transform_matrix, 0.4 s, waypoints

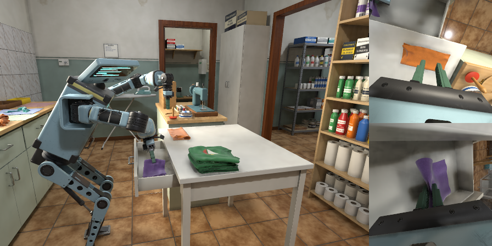R 444 -265 759, 15 -58 -80, 1 -81 59, 10. L 580 53 1028, 1 -1 -100, -2 100 -1, 27. Base. Camera 358 -1431 1291, 22 94 -25, 97 -23 1
right matrix: 0.989 0.007 0.147 0.444 0.092 -0.810 -0.579 -0.265 0.115 0.586 -0.802 0.759; gripper: 0.010
left matrix: -1.000 -0.024 0.006 0.580 -0.024 1.000 -0.007 0.053 -0.006 -0.007 -1.000 1.028; gripper: 0.027
base: 0.000 0.000 0.000

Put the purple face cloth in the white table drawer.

right matrix: 0.989 0.007 0.148 0.443 0.093 -0.810 -0.579 -0.257 0.115 0.587 -0.802 0.748; gripper: 0.007
left matrix: -1.000 -0.024 0.005 0.580 -0.024 1.000 -0.008 0.053 -0.005 -0.008 -1.000 1.028
